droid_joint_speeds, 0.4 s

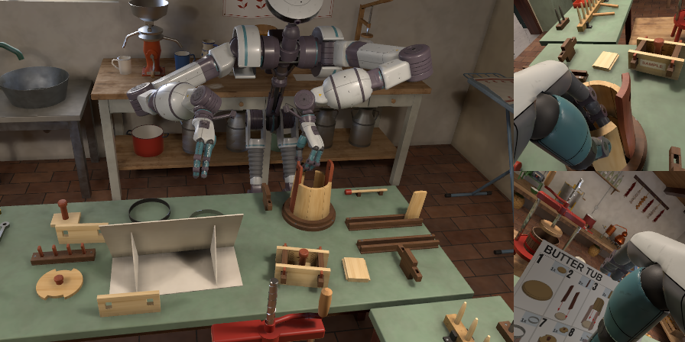R joints 66 65 -32 115 32 -69 47, 777 -431 312, 39 -13 -91, 90 -15 40, 119, tips 21 -14 152, 30 130 154, 6 130 155. L joints 128 27 -114 129 52 -82 148, 602 -38 196, 15 -32 -94, -85 -53 5, 7, tips 21 -43 152, 33 -72 154, 9 -70 154. Torso joints 481. Base. Camera 2053 -515 1121, -83 17 -54, 17 98 5

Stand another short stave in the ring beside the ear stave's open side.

[0.00, 0.00, 0.00, 0.00, 0.00, 0.00, 0.00, 0.00, 0.000, 0.000, 0.000, 0.000, 0.000, 0.000, 0.000, 0.000, 0.000, -0.06, -0.11, 0.02, -0.08, 0.05, -0.18, 0.19, 1.00, 0.000, 0.000, 0.000, 0.000, 0.000, 0.000, 0.000, 0.000, 0.000, 0.000, 0.000, 0.000, 0.000]
